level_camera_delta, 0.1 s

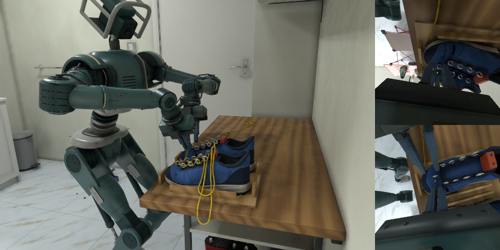R -11 338 953, 31 87 39, 92 -17 -36, 4. L 7 337 1017, -2 86 -50, 92 -18 -36, 22. Base. Camera 435, -1 27 96, 100 3 0

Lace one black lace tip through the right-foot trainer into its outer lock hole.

R501500503500500500496 L500501500500500500500 B500500500
